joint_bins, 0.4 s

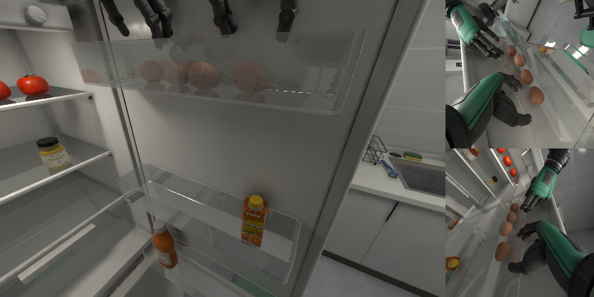R joints 124 33 -61 101 91 -95 15, 365 -40 1564, 42 -16 -90, 59 79 14, 63, tips 15 8 125, 23 86 125, 6 86 125, -10 40 66, -21 39 60. L joints 130 37 -82 66 127 -94 -78, 472 146 1565, 58 -2 -82, 33 92 21, 64, tips 15 -7 125, 23 -86 125, 6 -87 126, -10 -40 66, -22 -39 60. Torso joints 445. Base. Head 0 28. Camera 91 0 1533, 88 0 -47, 0 -100 0

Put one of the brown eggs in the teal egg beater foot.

113 143 126 155 125 142 128 169 128 128 128 128 128 128 128 128 128 128 128 128 128 128 128 112 140 131 146 131 132 115 171 128 128 128 128 128 128 128 128 128 128 128 128 128 128 128 129 128 128 128 128 128
